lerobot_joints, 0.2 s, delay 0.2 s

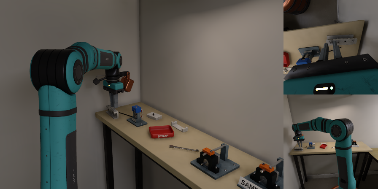R joints 1 6 96 0 78 41, 713 -17 69, 0 0 -100, 68 73 0, 16. Camera -504 -324 526, 94 13 -31, 13 -99 -1
{"j1.pos": 1.5, "j2.pos": 5.7, "j3.pos": 96.5, "j4.pos": -0.1, "j5.pos": 77.6, "j6.pos": 41.4, "grip.pos": 14}

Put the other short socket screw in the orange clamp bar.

{"j1.pos": 1.5, "j2.pos": 5.8, "j3.pos": 97.6, "j4.pos": -0.1, "j5.pos": 76.4, "j6.pos": 41.4, "grip.pos": 14}
